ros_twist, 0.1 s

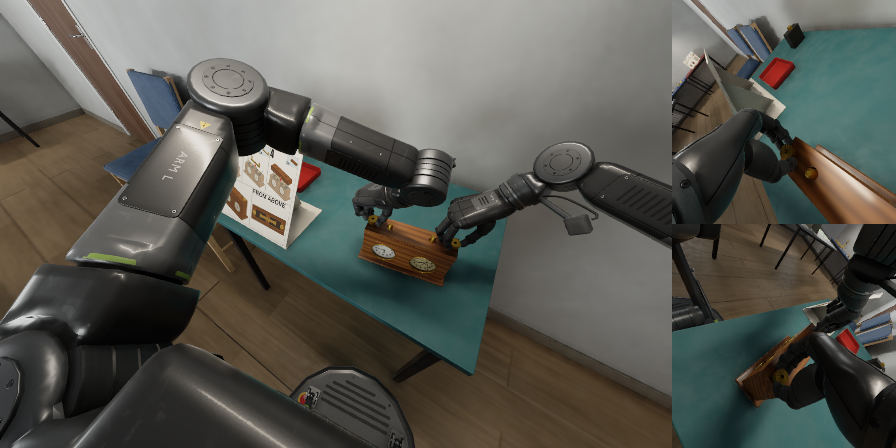R 477 -95 920, 0 0 -100, -34 94 0, 17, tips 14 29 124, 23 61 125, 5 62 125, -10 43 55, -22 42 51. L 481 100 921, 0 0 -100, -47 -88 0, 17, tips 16 -31 124, 24 -62 125, 6 -63 125, -10 -42 56, -22 -42 51. Base. Camera 102 30 1345, 59 27 -76, 39 -92 -3

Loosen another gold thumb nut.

right_twist: {linear: {x: -0.007, y: -0.001, z: -0.001}, angular: {x: 0.04, y: 0.03, z: -0.14}}
right_gripper: {position: 0.016}
right_thumb: {thumb_x: 0.000, thumb_y: -0.051, thumb_z: 0.010}
right_index: {index_x: 0.000, index_y: 0.031, index_z: 0.010}
right_middle: {middle_x: 0.000, middle_y: 0.030, middle_z: 0.011}
right_ring: {ring_x: 0.000, ring_y: 0.000, ring_z: 0.000}
right_little: {little_x: 0.000, little_y: 0.000, little_z: 0.000}
left_twist: {linear: {x: 0.000, y: 0.000, z: 0.000}, angular: {x: 0.02, y: 0.00, z: -0.14}}
left_gripper: {position: 0.016}
left_thumb: {thumb_x: 0.000, thumb_y: 0.061, thumb_z: 0.010}
left_index: {index_x: 0.002, index_y: -0.031, index_z: 0.010}
left_middle: {middle_x: 0.000, middle_y: -0.031, middle_z: 0.010}
left_ring: {ring_x: 0.000, ring_y: 0.018, ring_z: 0.000}
left_little: {little_x: 0.000, little_y: 0.000, little_z: 0.000}
cmd_vel: {linear: {x: 0.000, y: 0.000}, angular: {z: 0.00}}
